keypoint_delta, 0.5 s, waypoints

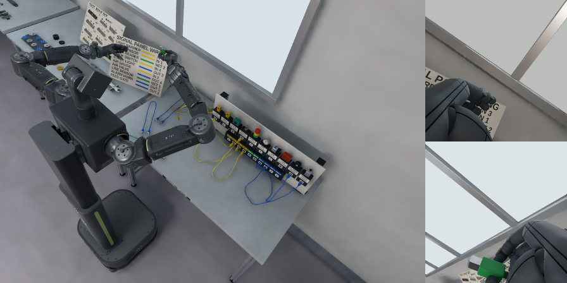R -140 820 1129, -83 3 55, 55 16 82, 4, tips 14 25 91, 16 47 93, 6 38 53, -8 36 47, -18 35 43. L -380 1005 1341, 96 26 -12, -12 0 -99, 81, tips 13 10 103, 18 -89 104, 3 -90 105, -11 -90 102, -24 -88 86. Base. Camera 1390, 10 79 60, 99 -13 0

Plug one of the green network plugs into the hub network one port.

R500497500502498505497496497t502513494i503486490m500500500r500500500l501499501 L500500500500500500500500500t500500500 B500500500
